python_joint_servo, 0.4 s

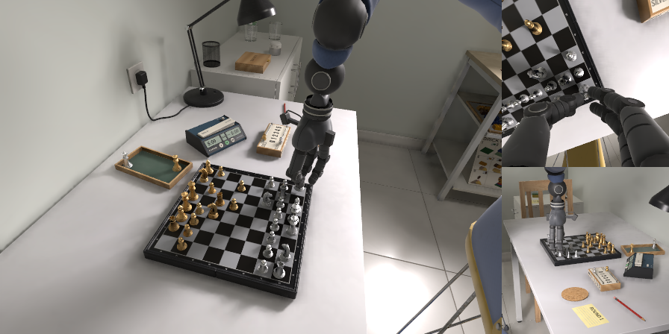R joints 121 45 -124 141 -67 4 -68, 501 -228 71, 0 0 -100, -37 -93 0, 8, tips 0 -14 177, 15 13 179, -15 19 178. Torso joints 537. Camera 442 338 532, 26 -74 -62, -93 -36 4
arm.servo_j([2.107, 0.791, -2.172, 2.461, -1.169, 0.078, -1.189])
arm.gripper.move(0.008)
arm.move_thumb(0.000, -0.014, 0.177)
arm.move_index(0.015, 0.013, 0.179)
arm.move_middle(-0.015, 0.019, 0.178)
torso.move(0.537)

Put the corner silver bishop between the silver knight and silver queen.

arm.servo_j([2.162, 0.661, -2.077, 2.464, -1.146, 0.197, -0.721])
arm.gripper.move(0.004)
arm.move_thumb(0.000, -0.012, 0.176)
arm.move_index(0.015, 0.011, 0.178)
